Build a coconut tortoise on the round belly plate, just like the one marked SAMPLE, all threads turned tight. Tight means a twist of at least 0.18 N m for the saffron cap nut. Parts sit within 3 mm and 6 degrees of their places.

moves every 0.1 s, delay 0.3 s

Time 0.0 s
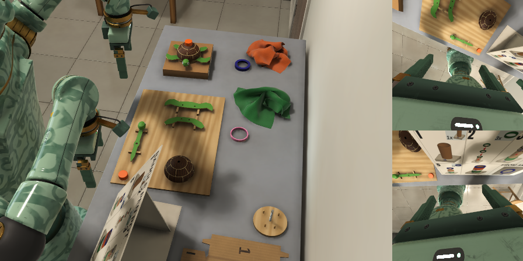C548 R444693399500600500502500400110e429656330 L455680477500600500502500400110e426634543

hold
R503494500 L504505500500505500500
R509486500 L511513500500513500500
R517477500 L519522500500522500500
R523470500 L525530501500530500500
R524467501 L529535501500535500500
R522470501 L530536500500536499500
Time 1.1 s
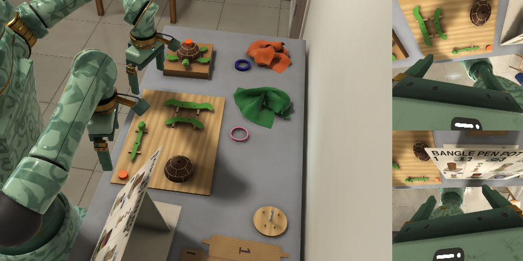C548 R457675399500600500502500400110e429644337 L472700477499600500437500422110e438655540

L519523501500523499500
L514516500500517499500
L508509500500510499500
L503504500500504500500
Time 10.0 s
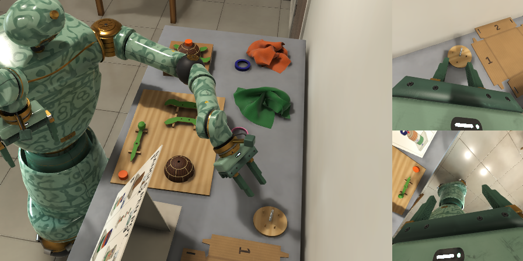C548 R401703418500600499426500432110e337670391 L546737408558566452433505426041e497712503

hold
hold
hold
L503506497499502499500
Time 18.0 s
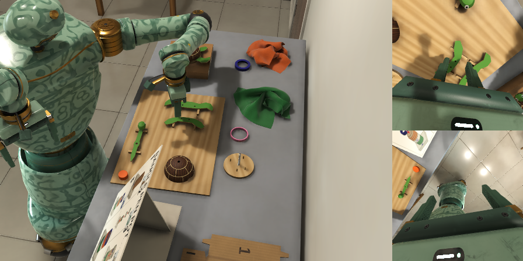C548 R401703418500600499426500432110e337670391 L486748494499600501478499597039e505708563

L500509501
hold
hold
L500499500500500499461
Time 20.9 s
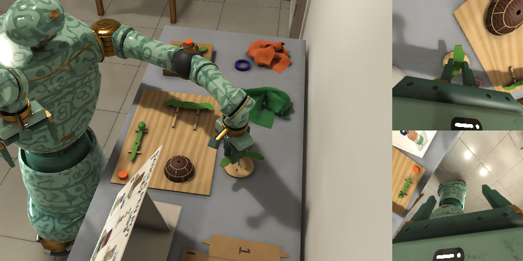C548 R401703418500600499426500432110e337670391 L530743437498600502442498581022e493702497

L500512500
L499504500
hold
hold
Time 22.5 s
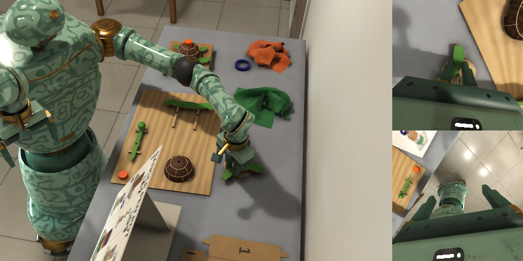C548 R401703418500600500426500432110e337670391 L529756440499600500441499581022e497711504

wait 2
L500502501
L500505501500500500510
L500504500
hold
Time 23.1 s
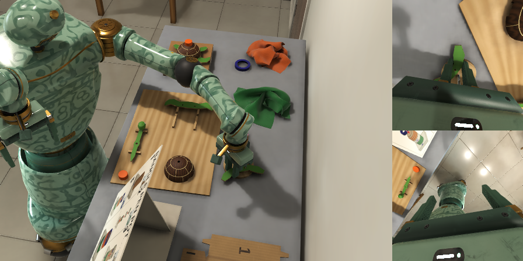C548 R401703418500600499426500432110e337670391 L529757440499600500441499581022e497711504

hold
L500500500
L499490500
L499478500
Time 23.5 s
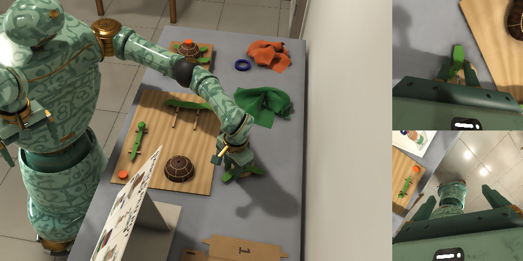C548 R401703418500600499426500432110e337670391 L529757440499600500441499581032e497712504

L499467501
L499463502500498500500
L497463507500492500500
L495467515500485500500
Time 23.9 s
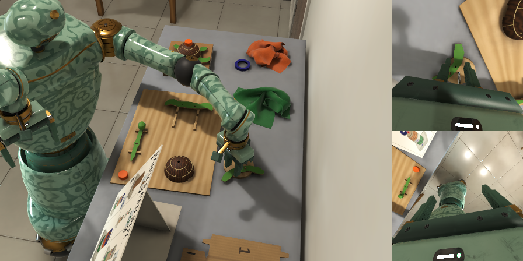C548 R401703418500600499426500432110e337670391 L529750440499600500441499581032e497708503

L492475527500474500500e516484536
L488483536500465500503
L486490540500460500500
L486495540500460501504
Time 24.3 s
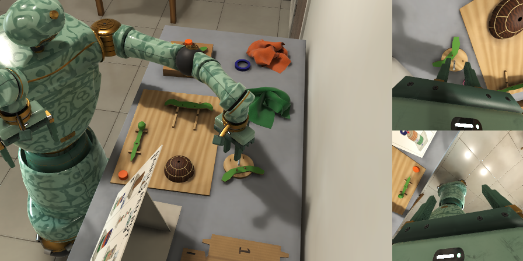C548 R401704418500600500426500432110e337670391 L527735448500600500420500560032e500700511

L486497541500460501500
L486498541501460501500
L485499541501459502500
L485500540500459502500
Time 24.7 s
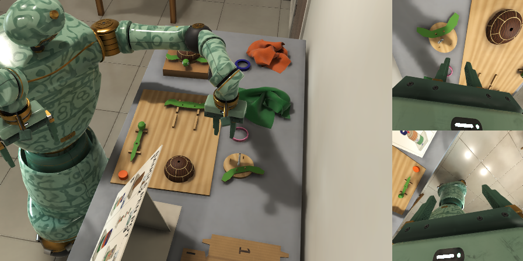C548 R401704418500600500426500432110e337670391 L522733462501600500401501514036e506695531

L485500541500459501500
L486500541500459501504
L486500541500459501500
L485501540501460501500
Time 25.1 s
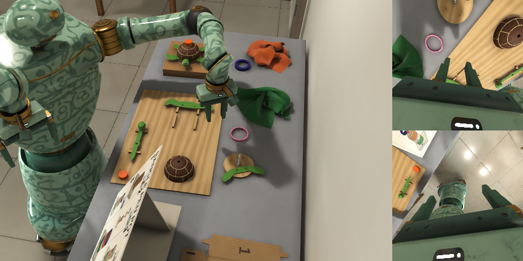C548 R401703418500600500426500432110e337670391 L516733479500600500410500457036e506692550

L485503540501460501500
L486505540501460501500
L487508538500462501500
L488511533500467500503
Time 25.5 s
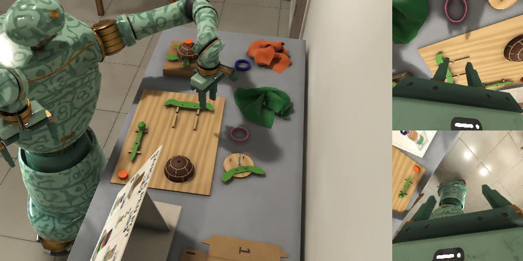C548 R401703418500600500426500432110e337670391 L510734496500600500449500414040e502691567

L491513523501477500500
L495513513501487501500
L498509506500494501500
hold
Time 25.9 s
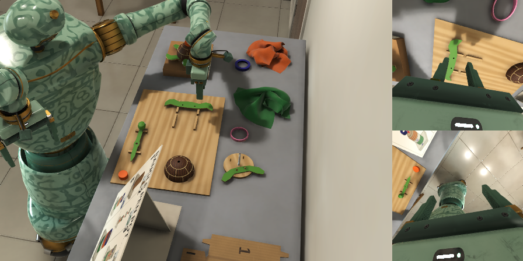C548 R401703418500600500426500432110e337670391 L505738509500600500493500400043e497697580

hold
hold
hold
L499511501
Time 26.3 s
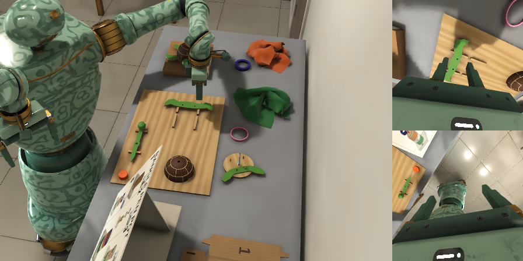C548 R401703418500600499426500432110e337670391 L505740510499600500498500400043e497698581

L499522501
L499528501
L499526501
L499521501
L500516501
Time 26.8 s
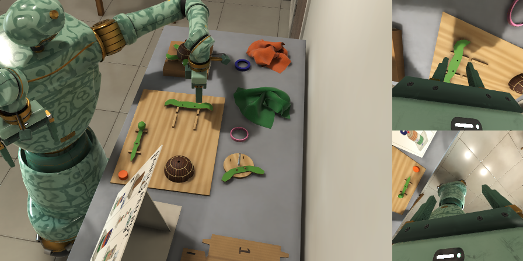C548 R401703418500600499426500432110e337670391 L505746510499600500498500400043e496700582

L500509500
hold
hold
L499499501500500500460
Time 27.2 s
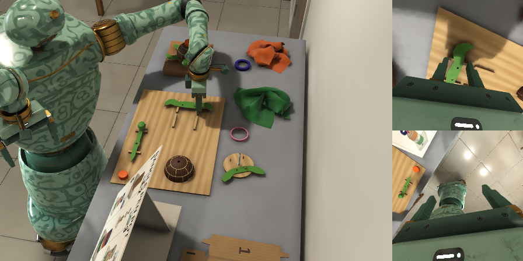C548 R401703418500600499426500432110e337670391 L505755511499600500498500400043e496702582

L499499501500500500460
L500500500500500500472
L500500500
hold
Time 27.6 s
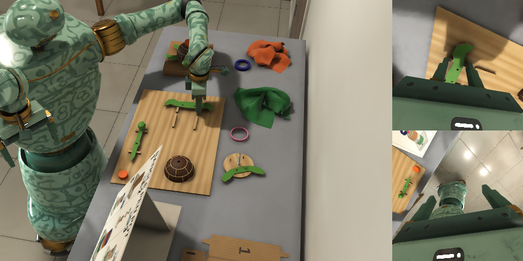C548 R401703418500600499426500432110e337670391 L505755511499600500498500400026e496702583

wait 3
L501488499
L504478495500499500500
L511476483500496500500
L519480471501494500500
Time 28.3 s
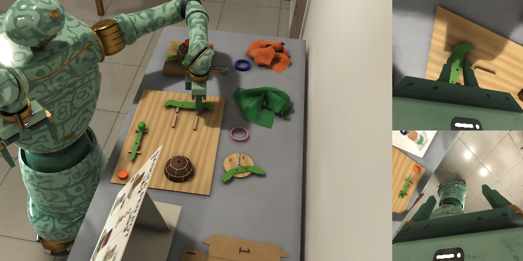C548 R401703418500600499426500432110e337670391 L505754510499600500498500400026e496702582

L525484463500493500500
L527487460500492500500e513481458
L529489458499492499500e510481455
L531490456499491499500
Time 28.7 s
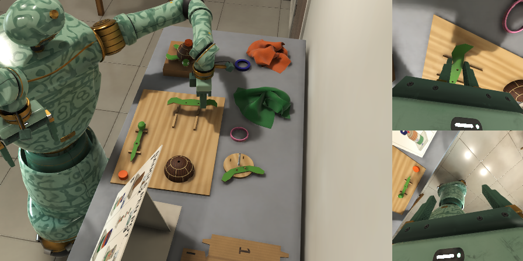C548 R401704418500600499426500432110e337670391 L512745500498600501505501400026e501696571

L531491455499491499500
L531492455499491499500
L530494456499492499500
L529496458499492499500
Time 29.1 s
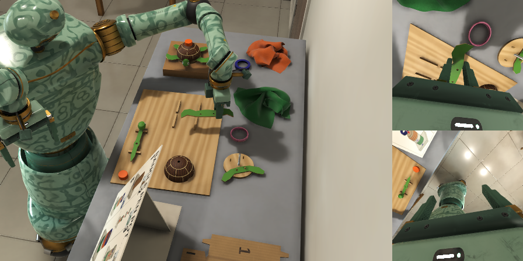C548 R401703418500600499426499432110e337670391 L525741482498600501518501402026e505689550

L528501460500492499500
L525508465500493499500
L515521479
L506530493499498498500
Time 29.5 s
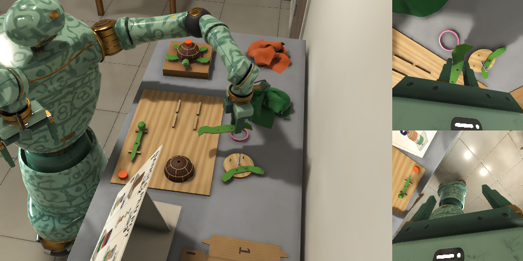C548 R401703418500600499426499432110e337670391 L536739466497600500528501404026e504689526

L502528501
L500520502
L499511500
hold
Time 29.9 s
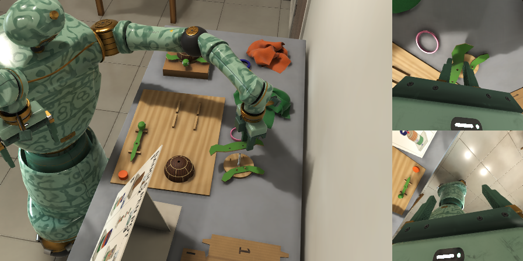C548 R401703418500600499426500432110e337670391 L541749458498600500534501406026e503695519

hold
hold
hold
L501500496500501500500
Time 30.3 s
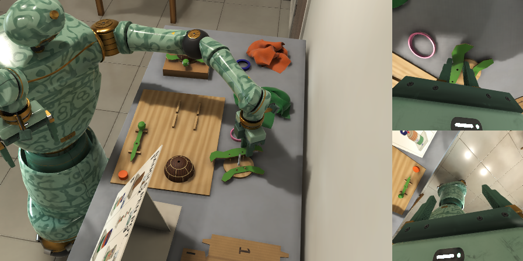C548 R401703418500600499426500432110e337670391 L541753458498600500534501406026e503696519

L503501493
L502504494500501500500
L500506498
L499505501
L500504501
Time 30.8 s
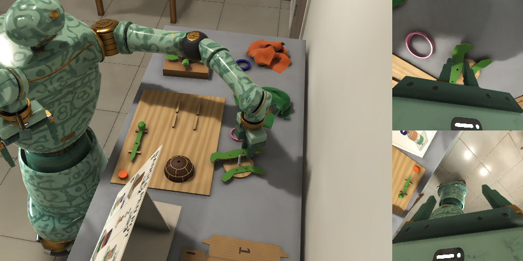C548 R401703418500600499426500432110e337670391 L542753456498600500533501406026e502697516

L500503500
hold
hold
L499499501
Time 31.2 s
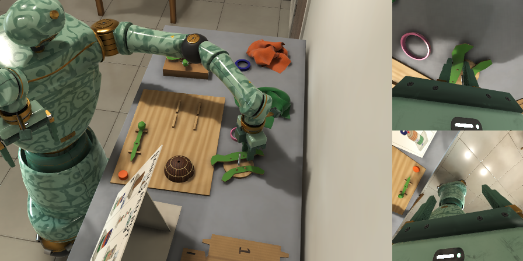C548 R401703418500600499426500432110e337670391 L542756456498600500532501405026e502698516

hold
hold
L500502500
L500505500500500500510
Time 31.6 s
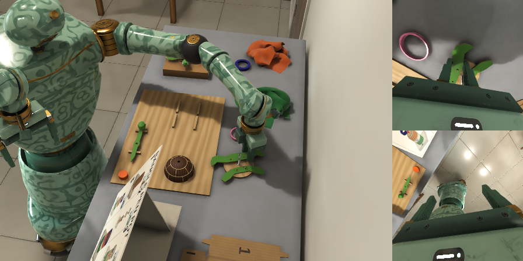C548 R401703418500600499426500432110e337670391 L542756456498600500532501405026e502698516

hold
L499502501
hold
hold
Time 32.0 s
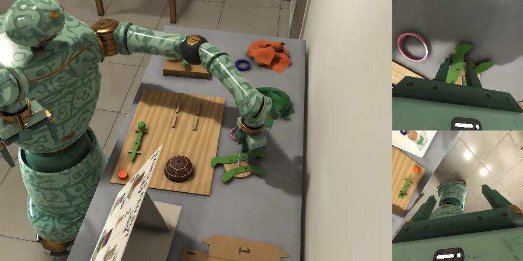C548 R401703418500600499426500432110e337670391 L542757456498600500532500405036e502699516

hold
L500490501
L500477501
L499466500
L498463500500502500500
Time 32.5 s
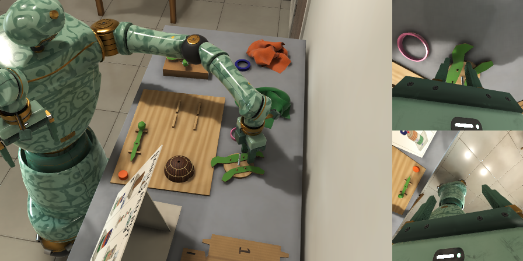C548 R401704418500600500426500432110e337670391 L542756456498600500532500405036e502698516

L494465502500510500500
L489469503501519500500
L483477505501529501500e501488511
L479486506500536501500e504492517
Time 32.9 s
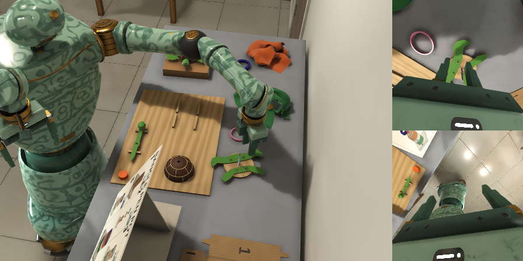C548 R401703418500600499426500432110e337670391 L542743456498600500530500405036e501692516

L477492507500539501500
L477494506500540500500
L476495506500540500500
L476497506500540501500
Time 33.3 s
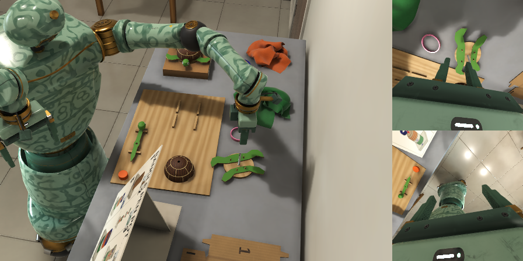C548 R401704418500600500426500432110e337670391 L534735458498600501486500401036e503689523

L477498506501540501500
L477499506501540501500
L476499506500540501500
L476499507500540501500
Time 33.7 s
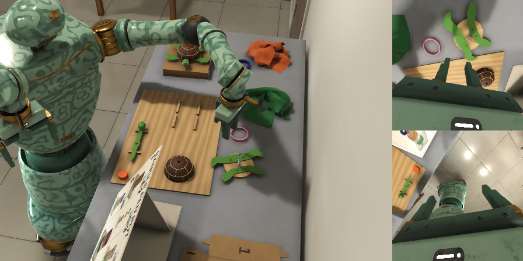C548 R401703418500600500426500432110e337670391 L524733460499600501428501430036e504690529

L477499507500540501500
L477499506500540501500
L477499506500539501500
L476499506500540500500
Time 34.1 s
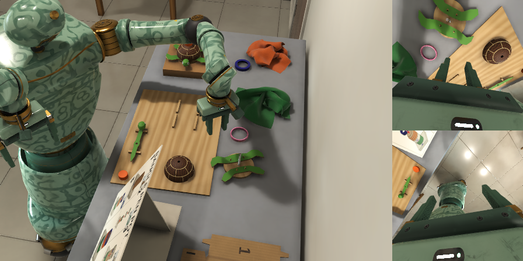C548 R401703418500600500426500432110e337670391 L515733463500600501403500475036e506693533

L477500506500540500500
L477500506501540501500
L477500506501539501500
L476499506500539501500
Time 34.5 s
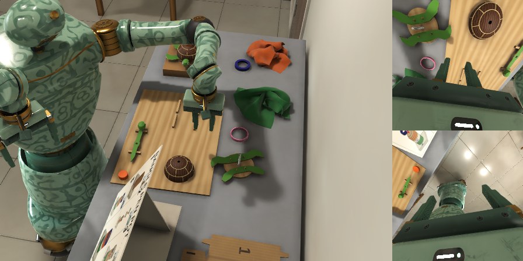C548 R401703418500600500426500432110e337670391 L504733465501600501409500540036e506696535

L477499506500539501500
L477499506500540501500
L477500506500540500500e500502500
L476499506500540500500e500498501
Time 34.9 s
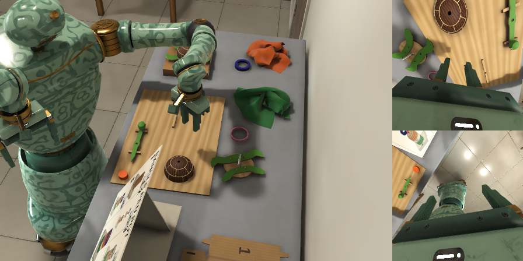C548 R401703418500600500426500432110e337670391 L495733468500600501445500584036e507699535

L477499506500539501500e500498500
L477500506500539501500e500499499
L477500506500540501500e500497500
L476499506500540501500e499498496
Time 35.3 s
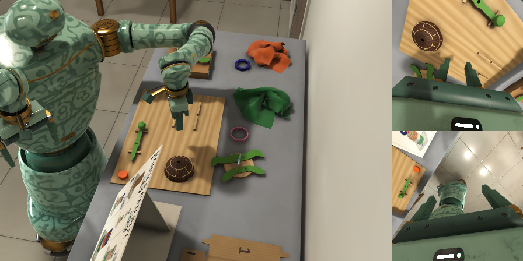C548 R401703418500600499426500432110e337670391 L485733470501600500501500600036e507699535

L477500506500540500500e499499495
L477501506500539500500e500502495
L477502507500539501500e499500495
L477503507500540501500e499502493
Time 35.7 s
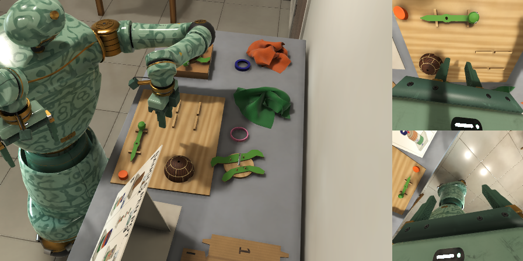C548 R401703418500600499426500432110e337670391 L476733472500600500551500586036e507699534

L477503506500540500500e499504491
L477505506500539500500e499505490
L478507506500537501500e498506490
L480509506501534501500e499506491
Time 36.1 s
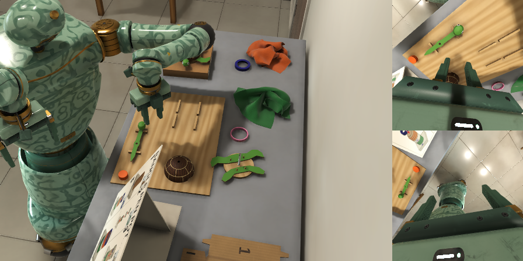C548 R401703418500600499426500432110e337670391 L467734475500600500590500544036e506700531

L486511504500525501500e498506493
L490512503500515500500e500510495
L496508501500507500500
hold
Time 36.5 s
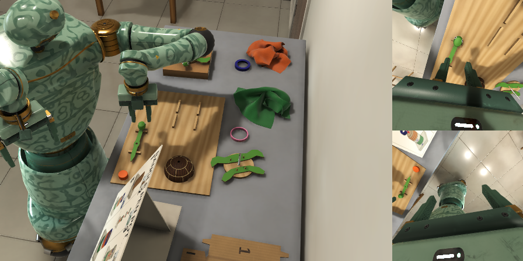C548 R401703418500600499426500432110e337670391 L458738477500600500599500490036e506702528

L500499500
hold
hold
hold
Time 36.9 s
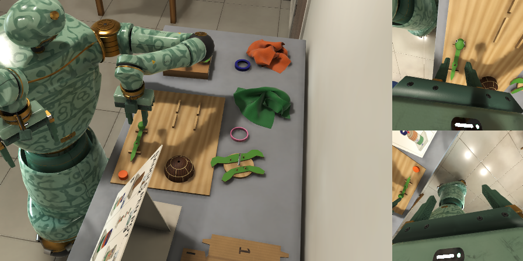C548 R401703418500600499426500432110e337670391 L457740477500600501599500484036e506704527

L499511501
L499522502500499500500
L499528502
L499526502
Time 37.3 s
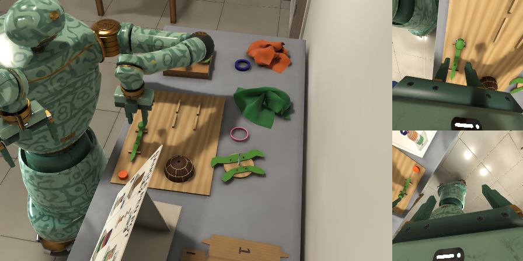C548 R401703418500600499426500432110e337670391 L457743477500600501599500484036e506705527

L498522501
L499516501
L499509501
hold
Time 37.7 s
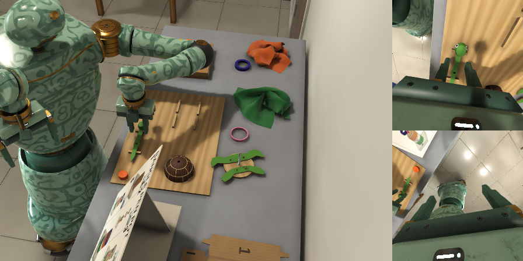C548 R401703418500600499426500432110e337670391 L456753477500600501599501485036e506715528

L500500500
L500499500500500500464
hold
hold
hold
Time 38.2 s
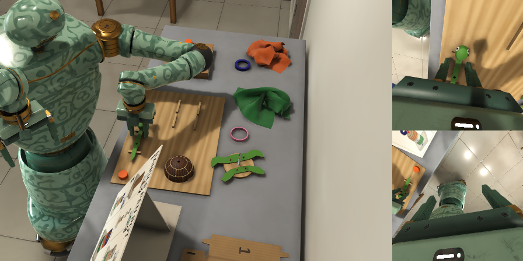C548 R401703418500600499426500432110e337670391 L456755478500600501599501485036e506717528

hold
hold
L501487500
L505475499
L516471495500497500500
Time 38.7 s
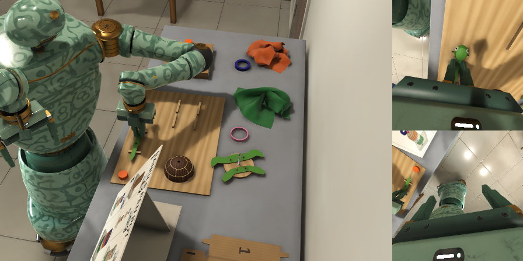C548 R401703418500600499426500432110e337670391 L456755478499600501599501485012e506717528

L529474491500495500500
L540478489500494500500
L546483487500493500500
L551486486500492499500
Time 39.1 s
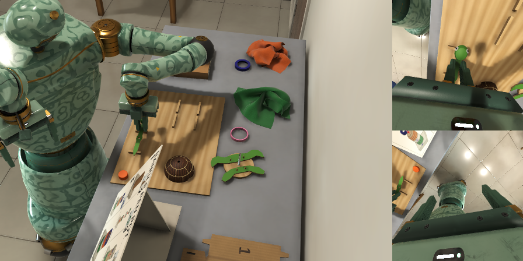C548 R401703418500600499426500432110e337670391 L463745475499600501599501488012e507708530

L553489485500492499500e500493505
L555490484499492499500e500494502
L555491484499492499500
L555492484500491499500
